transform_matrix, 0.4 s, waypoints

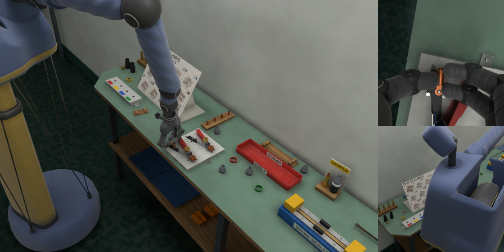R 249 -740 32, 15 8 -99, 98 -17 14, 3, tips 0 -14 159, 15 12 160, -15 12 160. Base. Camera -802 -1469 1163, 67 40 -63, 53 -85 2
matrix: 0.154 0.976 0.150 0.249 0.983 -0.167 0.075 -0.740 0.099 0.136 -0.986 0.032; gripper: 0.003; thumb: 0.000 -0.014 0.159; index: 0.015 0.012 0.160; middle: -0.015 0.012 0.160
base: 0.000 0.000 0.000

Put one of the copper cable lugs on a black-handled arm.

matrix: 0.155 0.976 0.151 0.249 0.983 -0.167 0.075 -0.740 0.098 0.137 -0.986 0.027; gripper: 0.000; thumb: 0.000 -0.010 0.156; index: 0.015 0.008 0.157; middle: -0.015 0.008 0.157
